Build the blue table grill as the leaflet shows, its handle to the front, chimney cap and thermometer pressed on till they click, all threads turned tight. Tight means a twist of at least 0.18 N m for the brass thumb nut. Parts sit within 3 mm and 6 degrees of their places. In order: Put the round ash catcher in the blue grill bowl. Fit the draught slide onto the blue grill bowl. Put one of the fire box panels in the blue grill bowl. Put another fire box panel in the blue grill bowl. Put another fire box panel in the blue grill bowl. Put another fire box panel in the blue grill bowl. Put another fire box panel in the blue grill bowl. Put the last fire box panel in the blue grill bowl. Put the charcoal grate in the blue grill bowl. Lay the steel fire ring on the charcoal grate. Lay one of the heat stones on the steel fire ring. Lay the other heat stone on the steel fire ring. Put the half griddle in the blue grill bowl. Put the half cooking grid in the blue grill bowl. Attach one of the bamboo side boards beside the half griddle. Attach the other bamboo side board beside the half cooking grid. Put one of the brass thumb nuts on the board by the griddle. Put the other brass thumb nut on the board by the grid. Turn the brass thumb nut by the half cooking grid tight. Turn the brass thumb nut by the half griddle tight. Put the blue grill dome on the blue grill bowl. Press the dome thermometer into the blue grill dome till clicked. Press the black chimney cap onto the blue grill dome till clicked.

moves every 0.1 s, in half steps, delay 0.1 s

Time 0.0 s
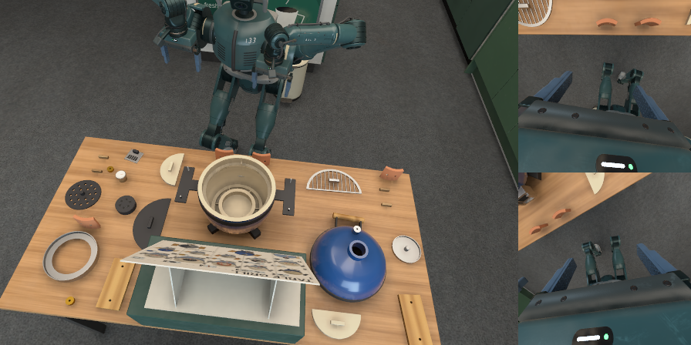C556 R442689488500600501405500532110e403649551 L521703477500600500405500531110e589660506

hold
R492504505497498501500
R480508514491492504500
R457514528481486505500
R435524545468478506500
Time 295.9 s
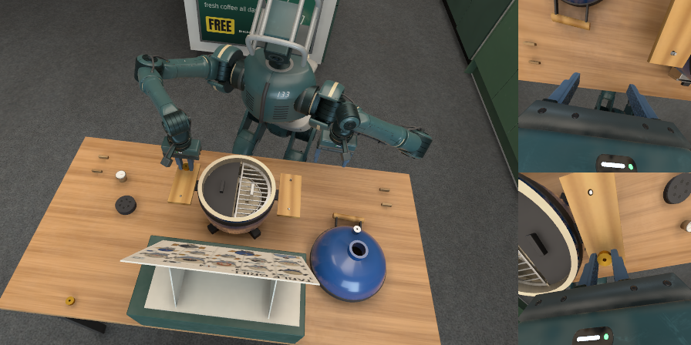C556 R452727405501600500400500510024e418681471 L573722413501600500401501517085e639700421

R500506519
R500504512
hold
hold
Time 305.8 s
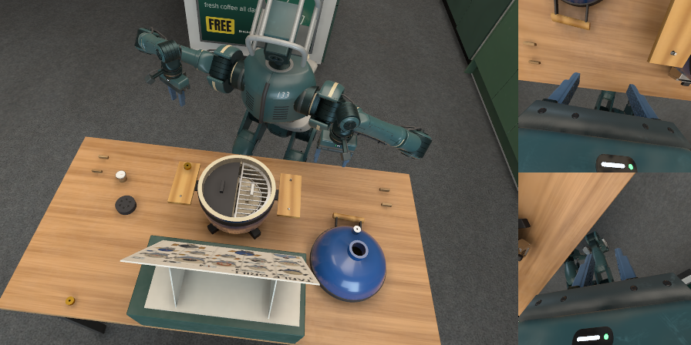C556 R435722477500600500423500564038e400699536 L573722413501600500401501517085e639701421

B501499499
B502495496
B504490491
B506485485
B508480481
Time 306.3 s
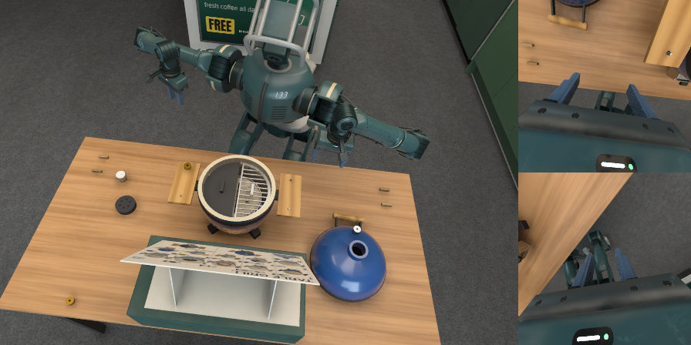C556 R432722479500600500425500566038e397699540 L569722412501600499402501519085e633701418

B510475477
B512471474
B513469471
B513467469
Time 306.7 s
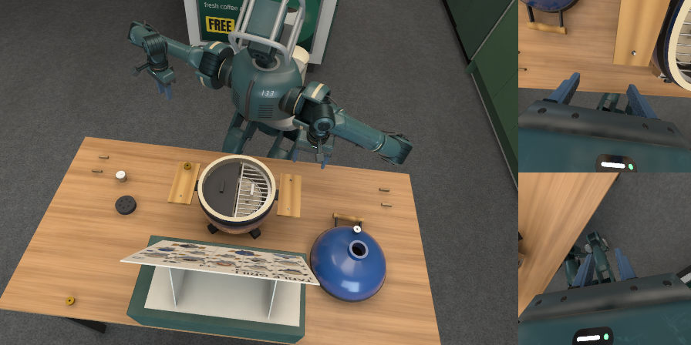C556 R420722486500600500429500571038e390699548 L552722411501600499403501525085e619701413

B513465467
B514463466
B514464466
B514465467
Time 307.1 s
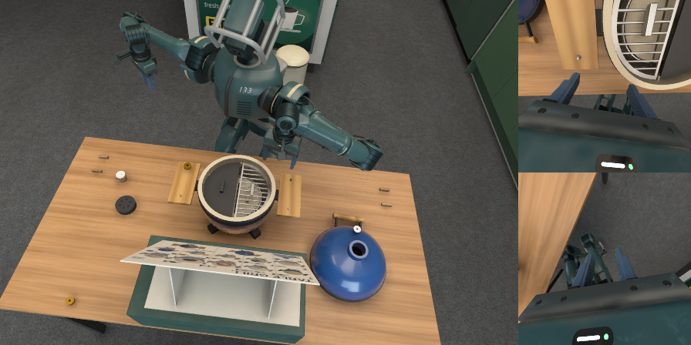C556 R400722501500600500438500578038e376699567 L523722411501600499407501536085e585701405

B513466469
B513467470
B512471473
B511474475
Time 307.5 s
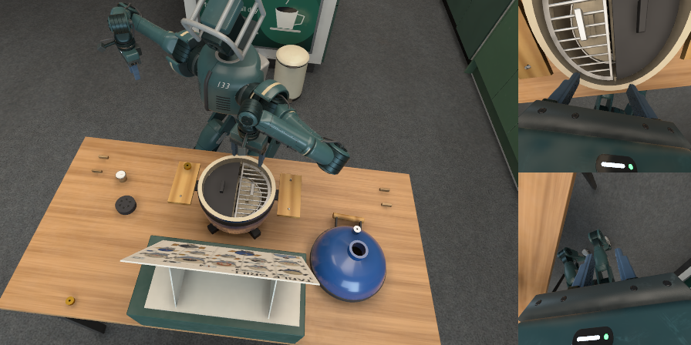C556 R384722515500600500445500584038e367699583 L498721414501600499411501545085e561701401

B508479480
B507483484
B505488489
B503493493
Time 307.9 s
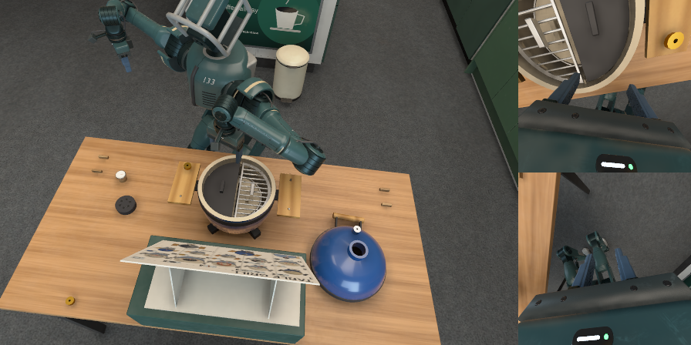C556 R376722524500600500450500587038e363699590 L484721416501600499413501550085e549701401

B502497496
B505496495
B511490488
B519483480
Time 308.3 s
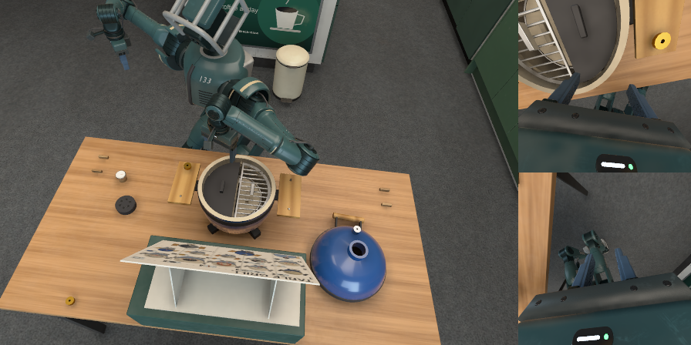C556 R374722526500600500452500588038e361699594 L479722416500600499414500552085e541701399

R496502502500500500500 B525477473
B531472467
B534468463
B537465459
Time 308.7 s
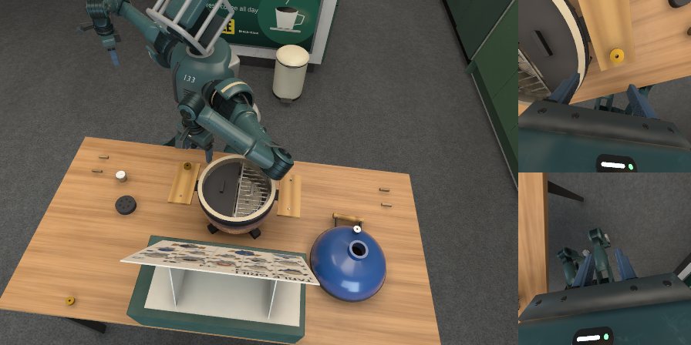C556 R359722535500600500460500592038e352699605 L454722416500600499419501559085e512701393

B538464458
B538464457
B537466459
B534469462
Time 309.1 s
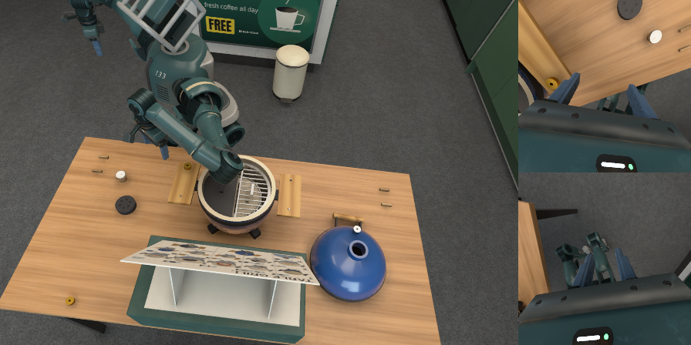C556 R341722548500600500471500596038e344699616 L422722419500600499427501568085e482701390

B530472467
B525477472
B519482478
B513489486
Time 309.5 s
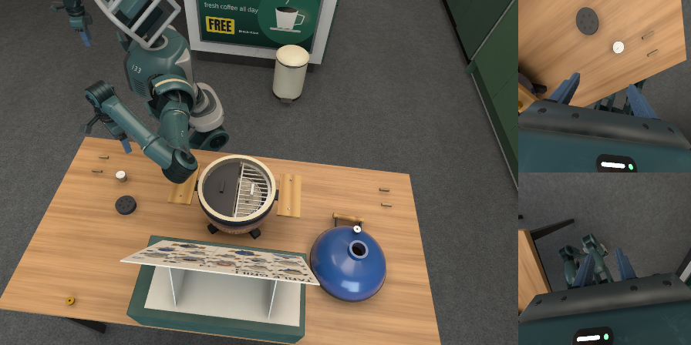C556 R327722562500600500481500598038e336699629 L394721425500600499434501575085e450701390

B506495494
hold
hold
hold
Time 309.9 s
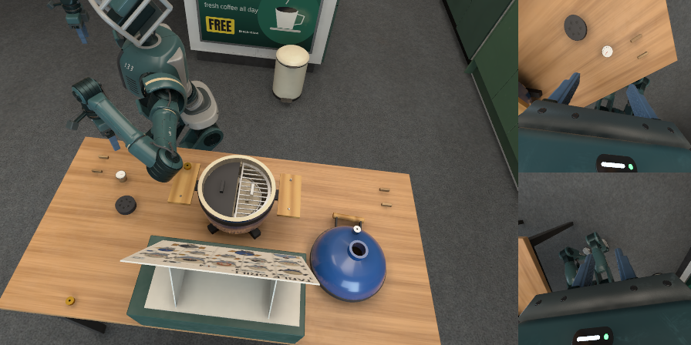C556 R323722566500600500484500599038e335699633 L387722427500600499436501577085e442701390

hold
hold
hold
L498506485499498502460
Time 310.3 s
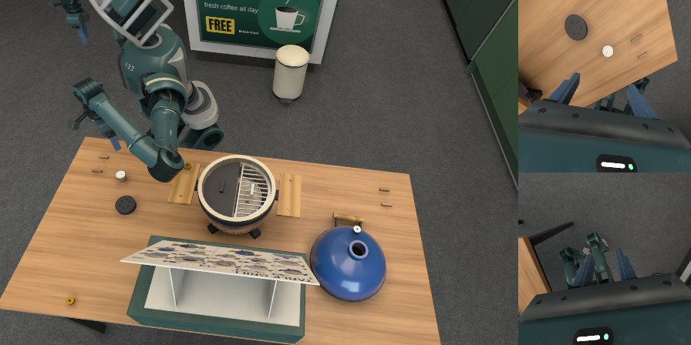C556 R324722565500600500483500599038e335699633 L387722427500600499436501577085e442701390

L494512464498494503460
L488522434495488504460
L482530410494482506500
L478536393493480508500
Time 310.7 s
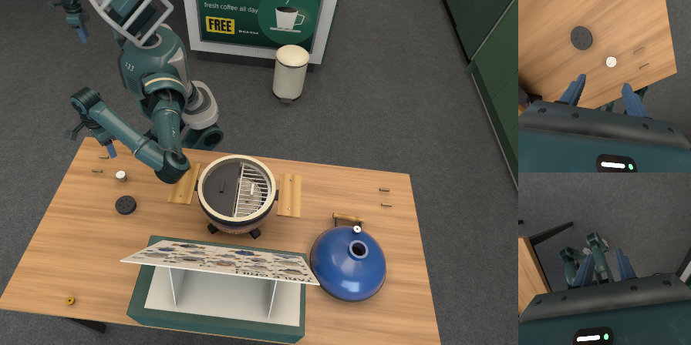C556 R324722566500600500483500599038e335699633 L385726414497600496430501571056e448705391

L477538383490480508500
L477538379490478508500
L477538379489478510500
L476538381488478509500
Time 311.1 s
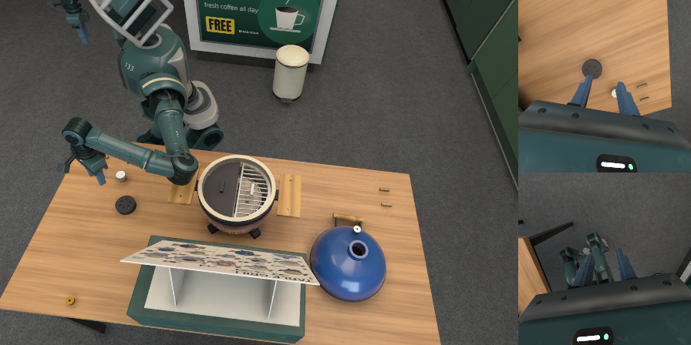C556 R324722565500600500483500599038e335699633 L381734391493599491420500560044e453708392

L477538379489478507500
L478538382489478507500
L477540379489478507500
L476538381487478506500
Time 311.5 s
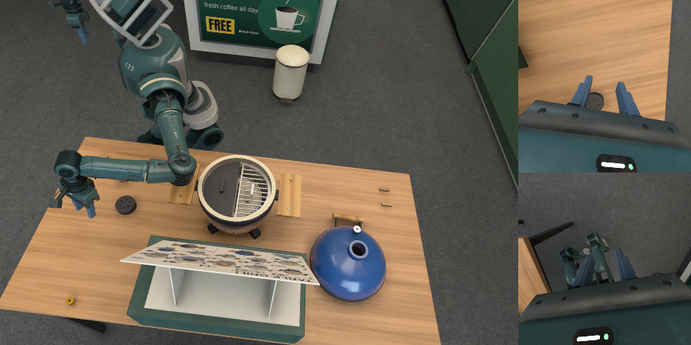C556 R324722566500600500483500599038e335699633 L376744362491598481410500544044e450709392

Re500502500 L477538379487478506500e462492489
L478538382488478504500
L476536381487478506500
L476538381488478504500
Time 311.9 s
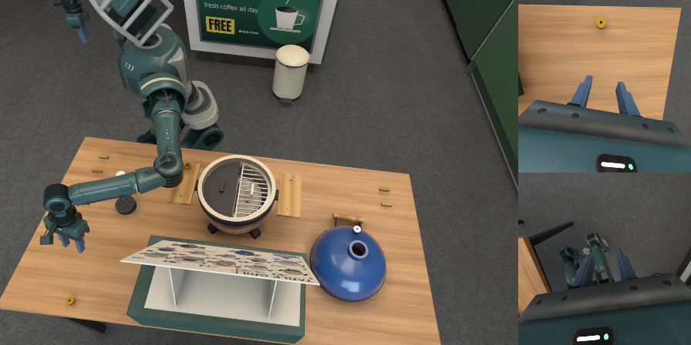C556 R324722566500600500484500599038e335699633 L372751339492596472405501530044e443708390

L478538382488478504500
L479534392488480504500
L482530403489482503500
L484522425490486501500
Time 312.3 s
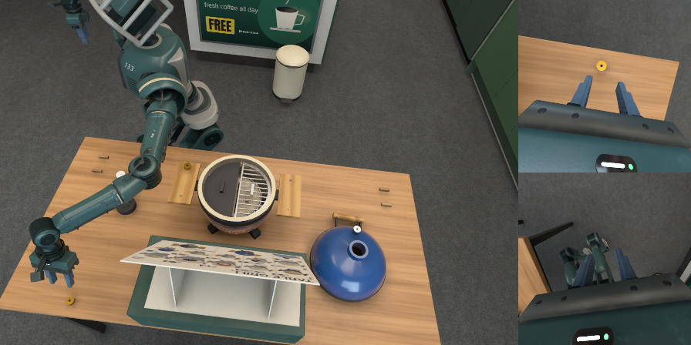C556 R324722566500600500483500599038e335699633 L368760312495593463401500514044e420709388

L486516450492490502500
L491508472
hold
hold
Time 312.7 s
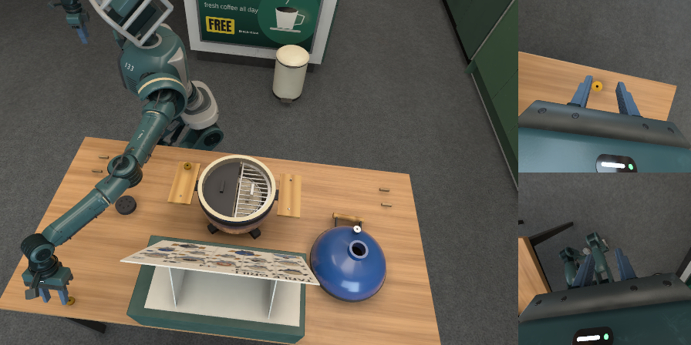C556 R324722565500600500483500599038e335699633 L366763305496592460400500509044e410710389

hold
hold
L502508504
L508520510
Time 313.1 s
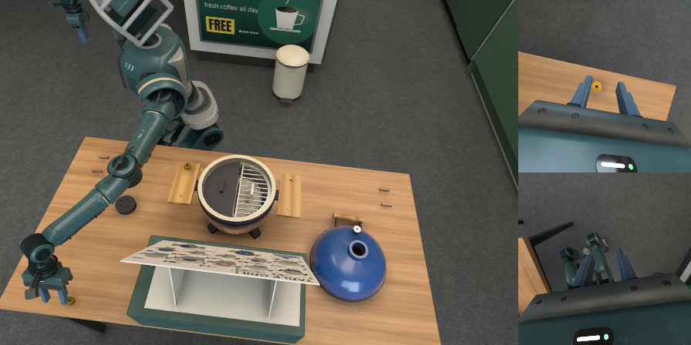C556 R324722566500600500483500599038e335699633 L366763305496591460400500509044e410710389

L512538512
L512550514
L508552510
L504546505
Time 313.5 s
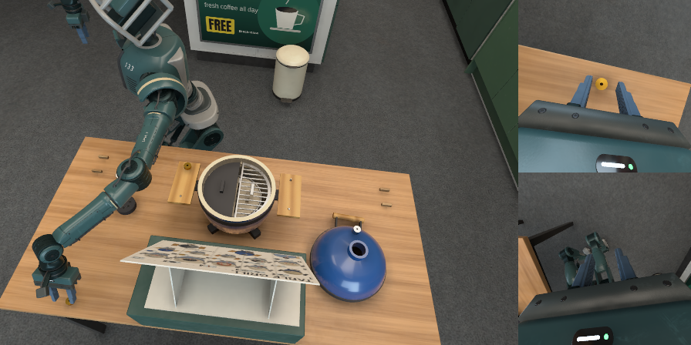C556 R324722565500600500483500599038e335699633 L369772308496591459400500509044e417713388

L501534503
L499522502
L500510500
L500504500
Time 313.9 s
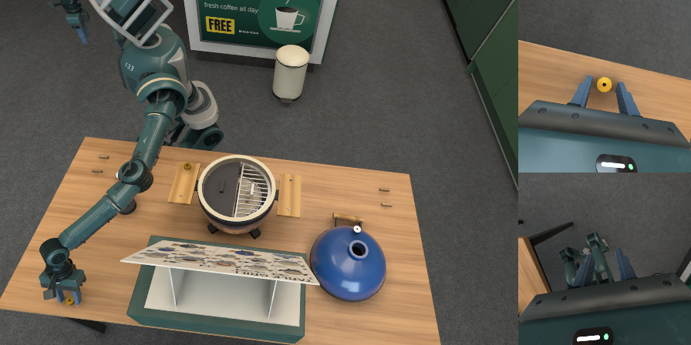C556 R324722566500600500483500599038e335699633 L369778308496591460400500509044e417716388

hold
L500500500500500500460
L500500500500500500460
L500500500500500500460
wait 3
L500500500500500500460
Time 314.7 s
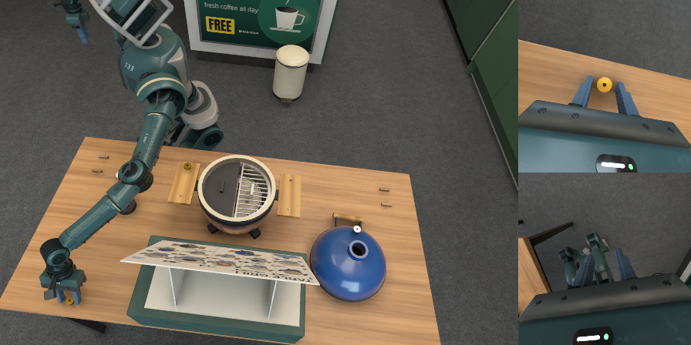C556 R324722566500600500483500599038e335699633 L369778308496591460400500509036e417716388

hold
hold
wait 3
L500494500
L500488500
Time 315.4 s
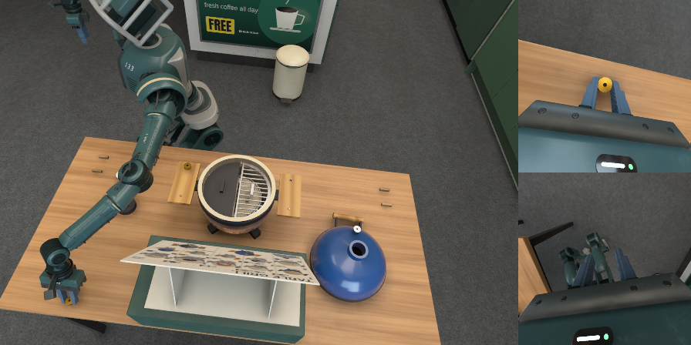C556 R324722566500600500483500599038e335699633 L369778308496591460400500509023e417716388

L500478500
L499468506
L493460524500504500500
L488458547500510500500e551474496
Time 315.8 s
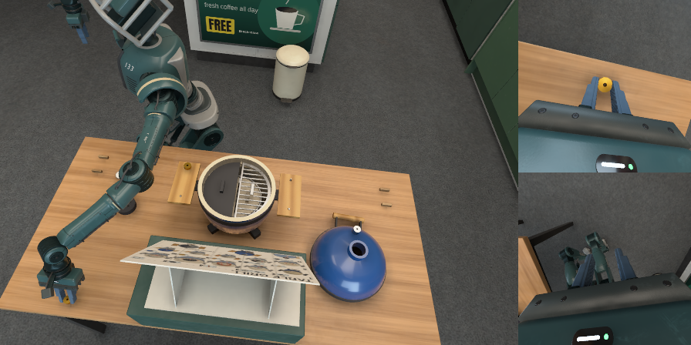C556 R324722565500600500483500599038e335699633 L369774308496591460400500509023e418714388

L482458573500518500500
L475456595500524500500
L471458606500524500500
L469458610500526500500
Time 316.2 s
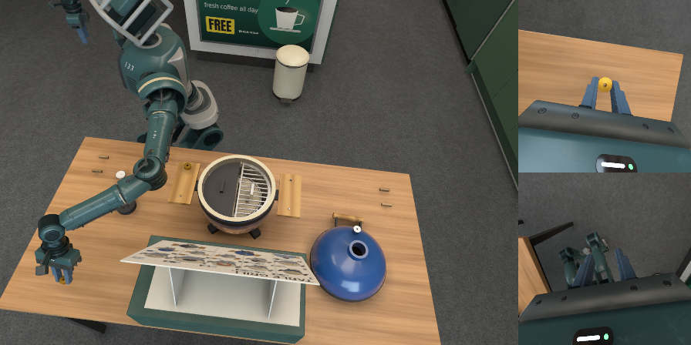C556 R324722565500600500483500599038e335699633 L365764323491591460402500522023e431709388

L469458610501526498500
L470458612503526499500
L470458612502526501500
L471458611500526500500
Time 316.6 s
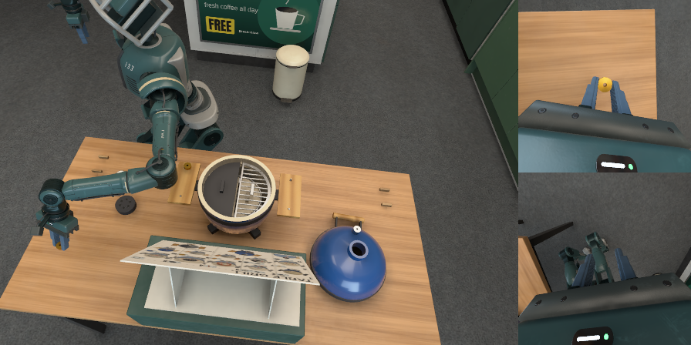C556 R324722566500600500483500599038e335699633 L358755348484591462408500540023e439708389

L471458611501526498500
L470458612503526499500
L470460612503528499500e475482499
L468458611500528500500e469478498
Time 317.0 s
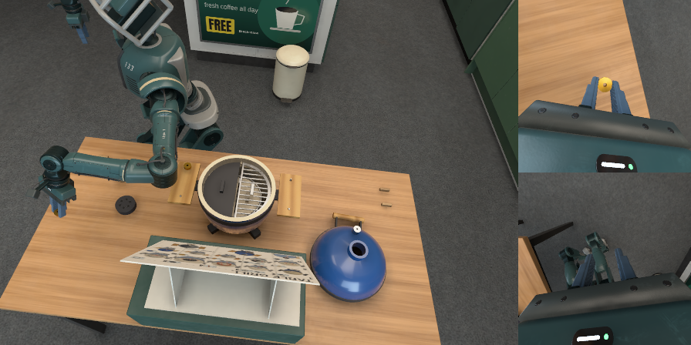C556 R324722566500600500483500599038e335699633 L352746372477591466418500557023e439707389

L470456612500526500500e460480497
L471458613501526498500e453478497
L471460613501526498500e446470500
L471460611502526501500
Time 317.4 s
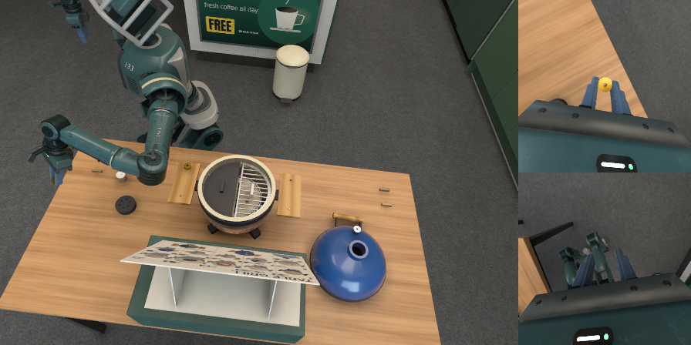C556 R324722565500600500483500599038e335699633 L344735400470591472433501574023e427700388

L470458612502526501500
L471458611501526498500
L474462606501524498500
L476466593500522500500
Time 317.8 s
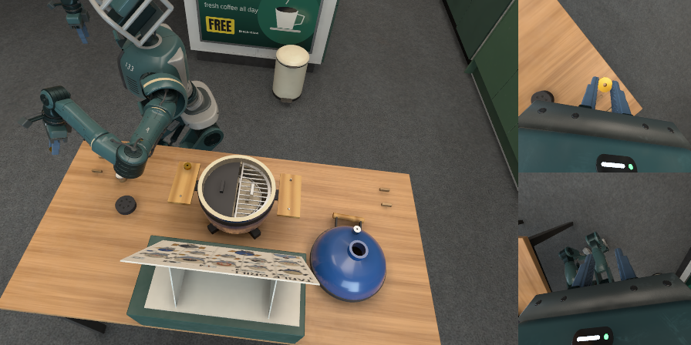C556 R324722566500600500483500599038e335699633 L338726424465591479449501586023e412693391

L483474567500516500500e456468518
L489484542502510501500e477478512
L496492519502506501500e490494505
L499498506
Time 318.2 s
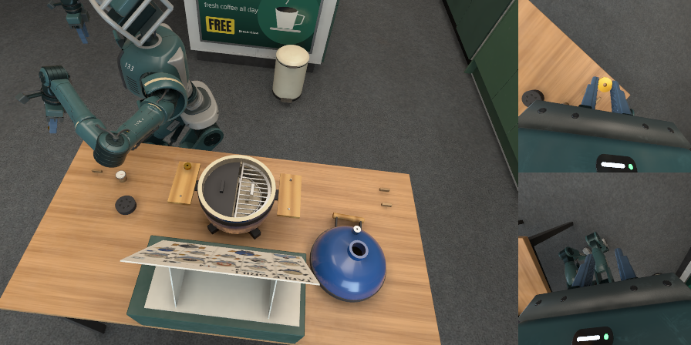C556 R324722566500600500483500599038e335699633 L334721437463591482458500591023e405688394

L500500500500500500500
hold
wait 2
B498502503
B493506513
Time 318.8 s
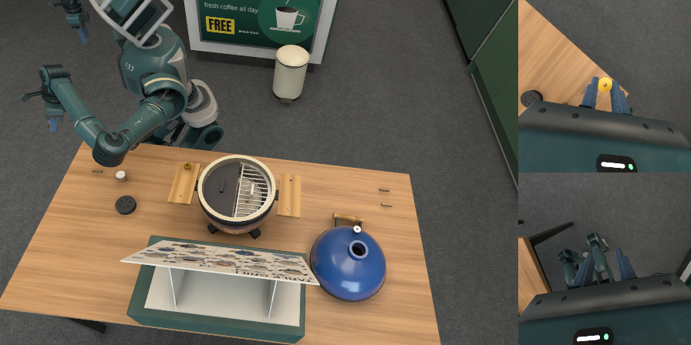C556 R324722565500600500483500599038e335699633 L334721437463591483459500591023e405689394

B486511528
B480516542
B474521553
L500500500 B469524563
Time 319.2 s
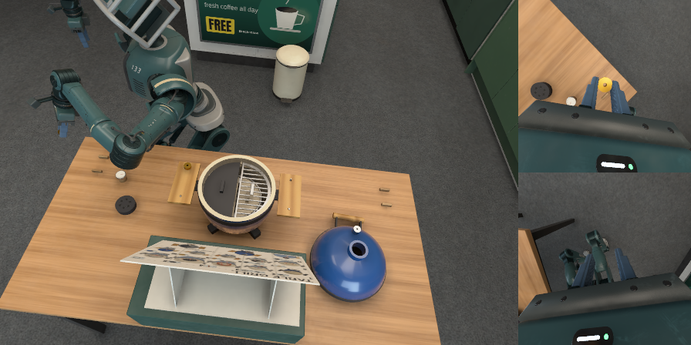C556 R327722557500600500476500597038e333699625 L348721430464591480452500588023e421689392

B466526569
B464527571
B464527571
B466526569
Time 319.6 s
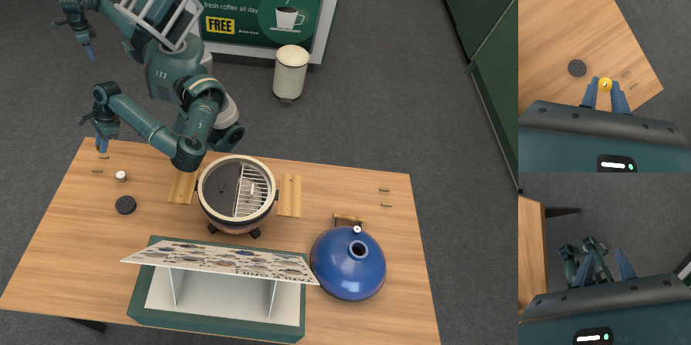C556 R340722535500600500457500590038e332699602 L386721415469591473435500576023e466689393

B469524563
B474520553
B479516542
B486511529
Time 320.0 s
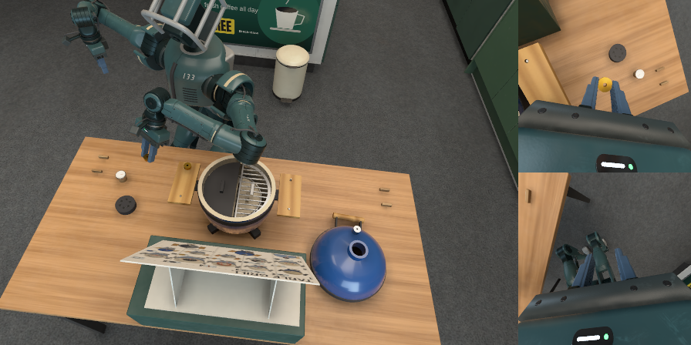C556 R358722516500600500439500579038e336699579 L428721408475591468420500561023e513689404

B493506515
B499503506
B500505508
B499511517
